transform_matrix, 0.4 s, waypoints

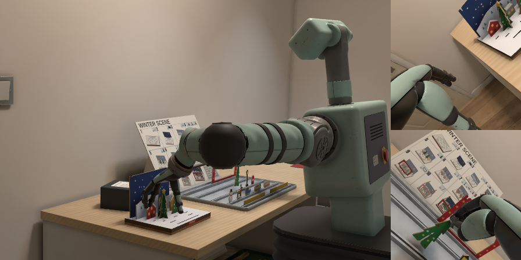R 533 -417 102, 42 -1 -91, 91 -2 42, 0, tips 18 52 96, 18 62 106, 4 61 105. L 403 310 125, -1 0 -100, -100 0 1, 81, tips 13 10 103, 18 -89 104, 3 -90 105. Base. Camera -370 1470 508, 51 -85 -13, -86 -51 4
right matrix: 0.022 0.907 0.420 0.533 1.000 -0.020 -0.011 -0.417 -0.001 0.420 -0.907 0.102; gripper: 0.000; thumb: 0.018 0.052 0.096; index: 0.018 0.062 0.106; middle: 0.004 0.061 0.105
left matrix: 0.002 -1.000 -0.005 0.403 -1.000 -0.002 0.002 0.310 -0.002 0.005 -1.000 0.125; gripper: 0.081; thumb: 0.013 0.010 0.103; index: 0.018 -0.089 0.104; middle: 0.003 -0.090 0.105
base: 0.000 0.000 0.000

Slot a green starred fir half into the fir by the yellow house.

right matrix: 0.022 0.907 0.420 0.533 1.000 -0.020 -0.011 -0.404 -0.001 0.420 -0.907 0.115; thumb: 0.018 0.053 0.095; index: 0.018 0.061 0.106
left matrix: 0.001 -1.000 -0.001 0.403 -1.000 -0.001 -0.001 0.310 0.001 0.001 -1.000 0.125
